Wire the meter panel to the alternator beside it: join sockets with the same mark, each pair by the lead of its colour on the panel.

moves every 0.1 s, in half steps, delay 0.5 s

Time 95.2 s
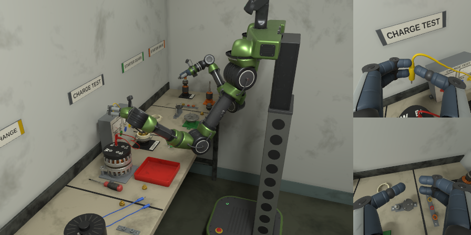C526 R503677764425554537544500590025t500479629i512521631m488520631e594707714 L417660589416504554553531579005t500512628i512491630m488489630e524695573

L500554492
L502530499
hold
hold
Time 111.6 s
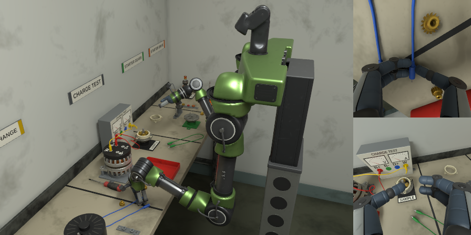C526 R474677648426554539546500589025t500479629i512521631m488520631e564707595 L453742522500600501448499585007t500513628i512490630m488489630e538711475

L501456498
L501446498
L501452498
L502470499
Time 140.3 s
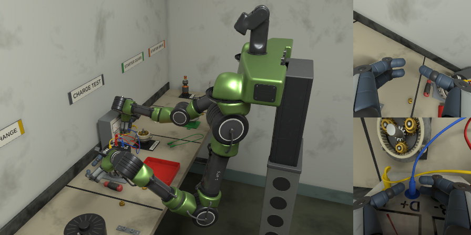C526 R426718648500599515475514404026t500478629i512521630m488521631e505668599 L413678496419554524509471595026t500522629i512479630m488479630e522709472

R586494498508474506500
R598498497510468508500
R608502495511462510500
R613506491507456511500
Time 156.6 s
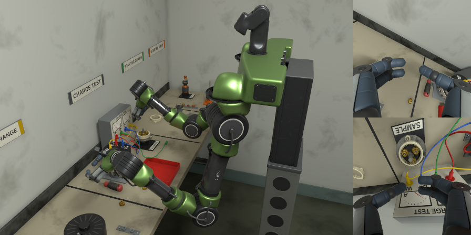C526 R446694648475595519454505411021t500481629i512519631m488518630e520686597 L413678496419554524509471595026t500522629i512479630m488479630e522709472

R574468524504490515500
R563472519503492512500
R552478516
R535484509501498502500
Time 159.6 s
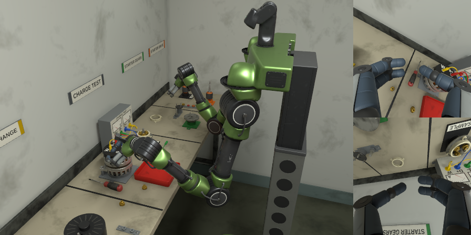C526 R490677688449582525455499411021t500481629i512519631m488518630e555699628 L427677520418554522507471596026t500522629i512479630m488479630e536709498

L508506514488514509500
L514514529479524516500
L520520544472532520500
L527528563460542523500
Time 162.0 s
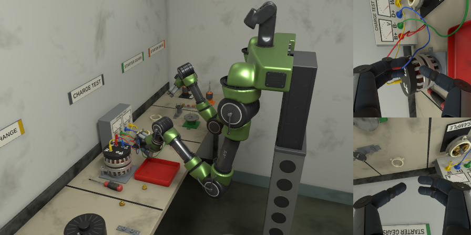C526 R490677687449582525455499411021t500481629i512519631m488518630e555699628 L451704583434546560530589465026t500522629i512479630m488479630e540709511

L533520570457572534500
L530518569459572531500
L531518571458572529500
L533516570458574528500
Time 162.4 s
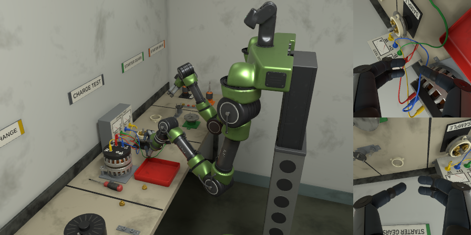C526 R490677687449582525455499411021t500481629i512519631m488518630e555699628 L456709596449549571485576437026t500522629i512479630m488479630e541709513

L533516570456574528500
L535516570455574526500
L535516570453574525500
L535516570452572521500
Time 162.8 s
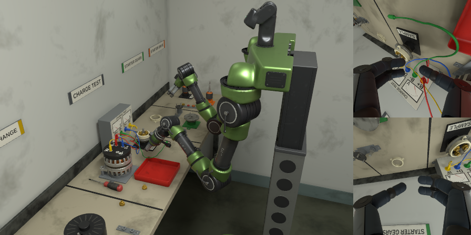C526 R490677687449582525455499411021t500481629i512519631m488518630e555699628 L463714610471560575442550436026t500522629i512479630m488479630e539707519

L534514568450572521500
L534514566447570520500
L533514562447568520500
L529512555451562519500
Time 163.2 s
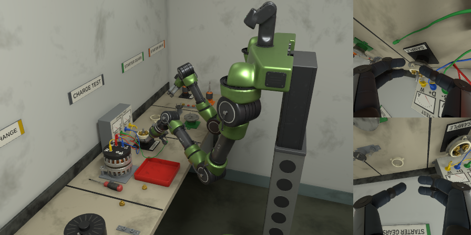C526 R490677687449582525455499411021t500481629i512519631m488518630e555699628 L469717623492576564411523461026t500522629i512479630m488479630e535704528

L524510543455556516500
L518514530464544513500
L513520519471532509500
L508530508485518506500
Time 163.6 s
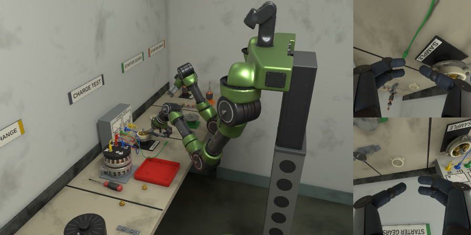C526 R490677687449582525455499411021t500481629i512519631m488518630e555699628 L475721635504593537400504502026t500522629i512479630m488479630e530697543

L504534501
L501526498
hold
hold
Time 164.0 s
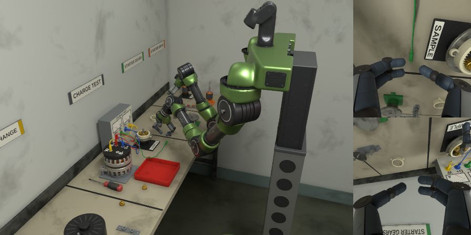C526 R490677687449582525455499411021t500481629i512519631m488518630e555699628 L479724644502600507407500537026t500522629i512479630m488479630e529688556

L501498496500500500500
hold
L501498498
hold
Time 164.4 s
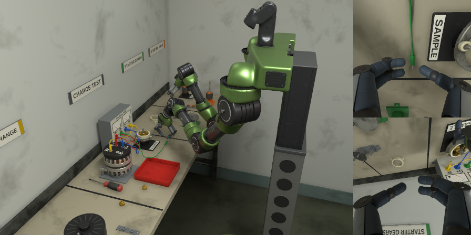C526 R490677687449582525455499411021t500481629i512519631m488518630e555699628 L480730645500600500410500544026t500522629i512479630m488479630e530686558

hold
hold
hold
L501498496
L500498494
L498498492
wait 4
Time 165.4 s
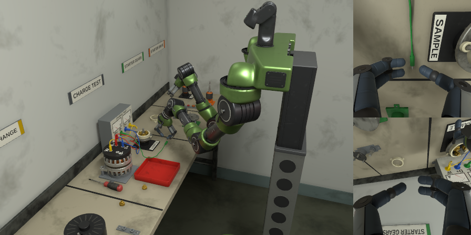C526 R490677687449582525455499411021t500481629i512519631m488518630e555699628 L480730645500600500410500544026t500522629i512479630m488479630e530686558

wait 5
L504512499t500499500i500501500m500501500
L504524499500498500500t500495498i500504499m500504499
L504536499t500498500i500501500m500501500
L503540497t500494497i500505498m500505498
L503540497t500499500i500502500m500501500
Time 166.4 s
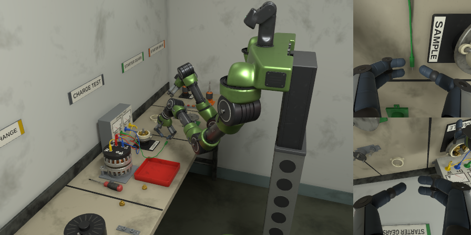C526 R490677687449582525455499411021t500481629i512519631m488518630e555699628 L480730644500600500410500544026t500522629i512479630m488479630e529687558

L501534498t500501502i500500501m500500501
L501524498t500503502
L501518498
L501512498i500499500
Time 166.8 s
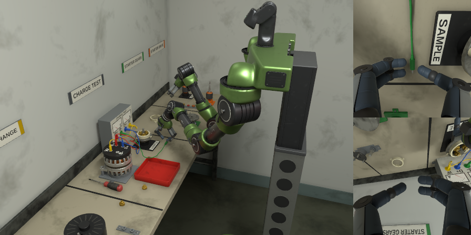C526 R490677687449582525455499411021t500481629i512519631m488518630e555699628 L480735645500600500410500543021t500519628i512482630m488481630e530687558

L501510498
L501506498
hold
L501504498500500500500t500501502
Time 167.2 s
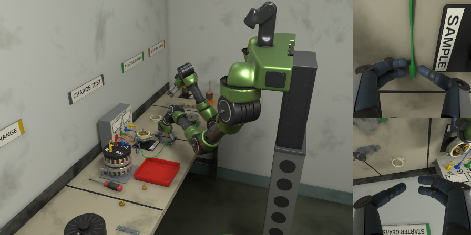C526 R490677687449582525455499411021t500481629i512519631m488518630e555699628 L480741645500600500410500543020t500519629i512482631m488482630e530687557

hold
hold
hold
Lt500498502i500504500m500504500
Lt500496501i500505500m500505500
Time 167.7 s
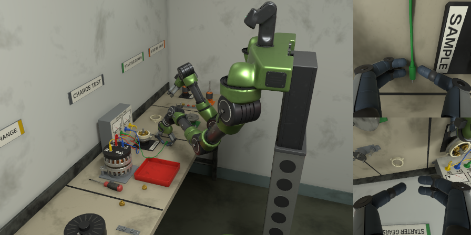C526 R490677687449582525455499411021t500481629i512519631m488518630e555699628 L480742645500600500410500543020t500518628i512482631m488482631e530687557

Li500505500m500505500
Lt500496501i500505500m500505500
Lt500496501i500505500m500505500
Lt500498501i500505500m500505500
Lt500499499i500501499m500502499
Lt500494497i500505497m500506497
Lt500489494i500508495m500508495
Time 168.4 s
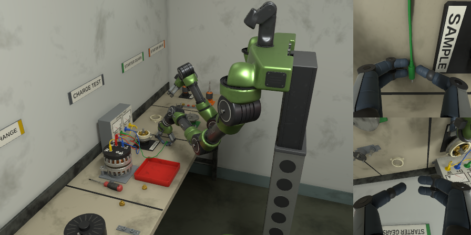C526 R490677687449582525455499411021t500481629i512519631m488518630e555699628 L480742645499600500410499543012t500515629i512486631m488486631e530687557

Lt500489494i500509495m500509495
hold
L503496495i500508496
L503488495
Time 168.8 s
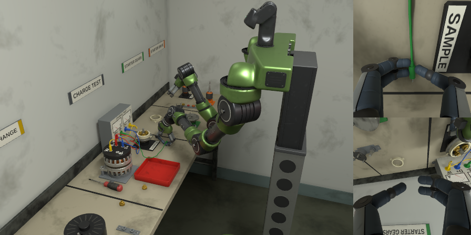C526 R490677687449582525455499411021t500481629i512519631m488518630e555699628 L480742645499600500410499543008t500514629i512489631m488489632e530687557

L503474495
L501460498
L501450498
L501446498
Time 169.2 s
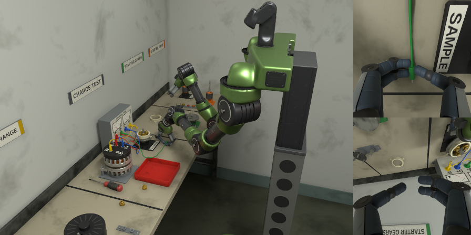C526 R490677687449582525455499411021t500481629i512519631m488518630e555699628 L480742645500600500410500543005t500512628i512490630m488489630e530687557

L501460498
hold
L501494498
hold
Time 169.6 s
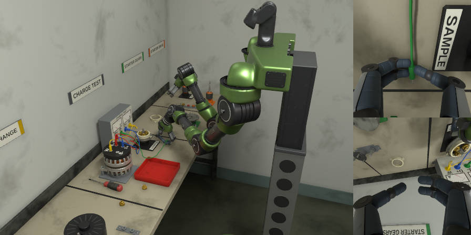C526 R490677687449582525455499411021t500481629i512519631m488518630e555699628 L480738645500600500410500543005t500512628i512490630m488489631e530687557

hold
L499492496505494497500
L497484495513490495500
L489472490524482490500
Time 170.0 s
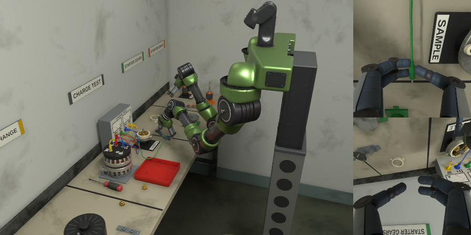C526 R490677687449582525455499411021t500481629i512519631m488518630e555699628 L480731645500600500410500543005t500512628i512490630m488489631e530687558

L482464486529476486500
L472454478537470482500
L466448472542464479500
L459440463548456477500
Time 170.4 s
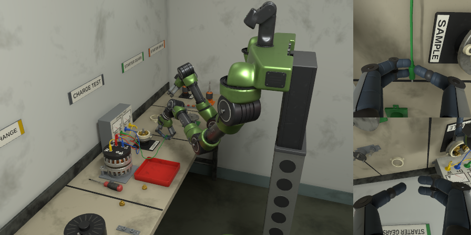C526 R490677687449582525455499411021t500481629i512519631m488518630e555699628 L480731645501600502409500541005t500512628i512490630m488489631e530687558

L458436459549450475500
L461438452549448475500
L464440449547446473500
L468444448544444472500
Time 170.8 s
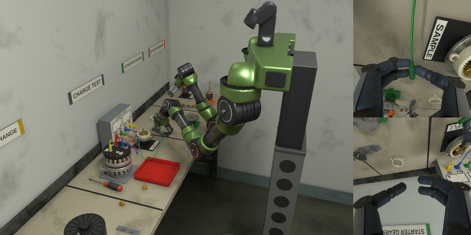C526 R490677687449582525455499411021t500481629i512519631m488518630e555699628 L477725643507598518404501529005t500512628i512490630m488489631e528690552

L470446448542444472500
L475450444542444471500
L479454443540442469500
L483456440537442468500
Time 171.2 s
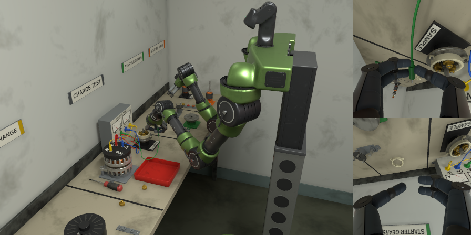C526 R490677687449582525455499411021t500481629i512519631m488518630e555699628 L469713636510584553401513498005t500512628i512490630m488489631e526696542

L484458440534442464500
L488462439534444462500
L490464438533444460500
L492468438532444457500
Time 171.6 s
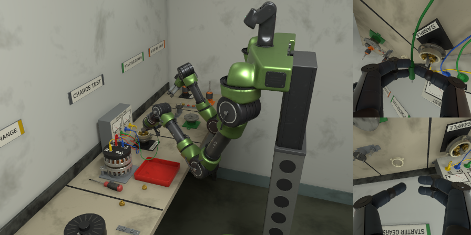C526 R490677687449582525455499411021t500481629i512519631m488518630e555699628 L463703627500565576411535470005t500512628i512490630m488489631e528701533

L492470436532446455500
L494474436531450453500
L494476436531452451500
L494480436534454448500
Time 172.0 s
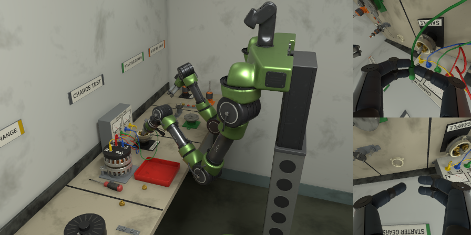C526 R490677687449582525455499411021t500481629i512519631m488518630e555699628 L460695617483549586437561453005t500512628i512490630m488489631e530704526

L492482436536456447500
L489484435538460447500
L487486435540464446500
L483490436544466445500
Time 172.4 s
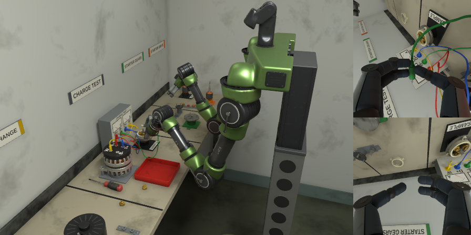C526 R490677687449582525455499411021t500481629i512519631m488518630e555699628 L458690606466539586474584452005t500512628i512490630m488489631e532706520

L478492440546468447500
L472496441549470448500
L467498445551472450500
L459500447553472451500
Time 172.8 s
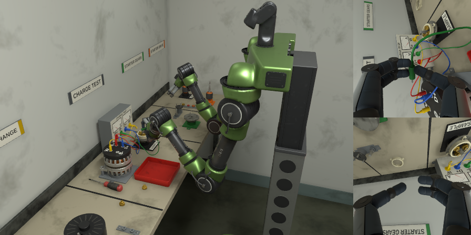C526 R490677687449582525455499411021t500481629i512519631m488518630e555699628 L456687594455533583516595471005t500512628i512490630m488489631e533707515

L452500450556472454500
L443502457559472456500
L439506462560472460500
L432506468558472462500
